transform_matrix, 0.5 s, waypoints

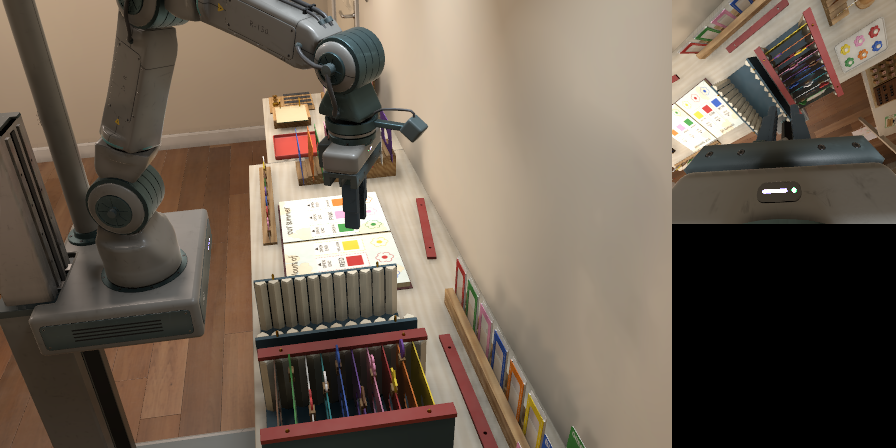R 445 -287 395, 0 0 -100, -45 -89 0, 19. Base. Camera 345 -1046 847, 8 85 -52, 99 -12 -5
matrix: 0.892 -0.451 -0.001 0.445 -0.451 -0.892 -0.002 -0.287 0.000 0.002 -1.000 0.395; gripper: 0.019
base: 0.000 0.000 0.000

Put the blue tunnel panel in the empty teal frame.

matrix: 0.892 -0.451 -0.001 0.445 -0.451 -0.892 -0.002 -0.286 0.000 0.003 -1.000 0.395
base: 0.000 0.000 0.291
